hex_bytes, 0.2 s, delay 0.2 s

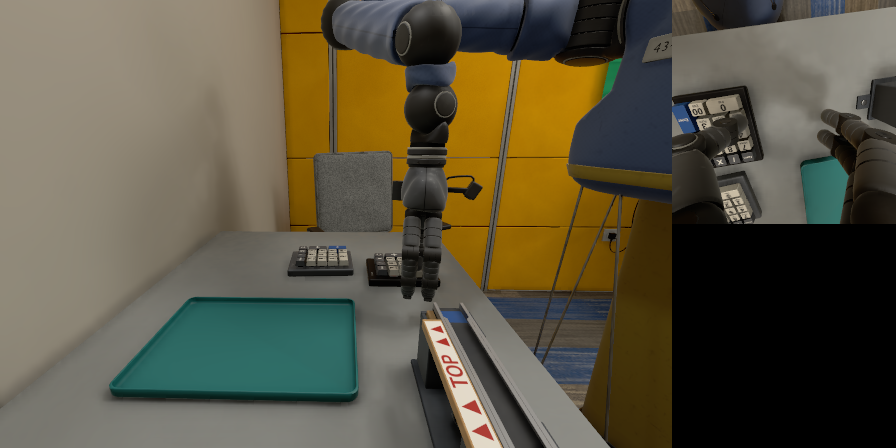R 137 233 486, -2 100 -8, -24 -8 -97, 95, tips 0 -59 175, 15 58 178, -15 58 178. Base. Camera 286, 0 29 96, 100 1 0

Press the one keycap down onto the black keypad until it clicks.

8E67687BB7F780D7D55DB800800800800800800800800800800800800
